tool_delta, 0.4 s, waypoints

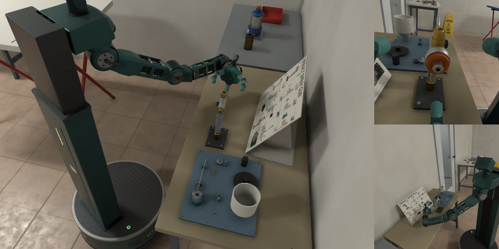R 182 765 983, -28 5 -96, -87 40 28, 118, tips 0 -69 153, 59 34 153, -57 33 152. Base. Camera 1735, 1 70 71, 100 -2 0

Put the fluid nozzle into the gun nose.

R503482534479480518470t500511500i484491500m516490500 B500500500
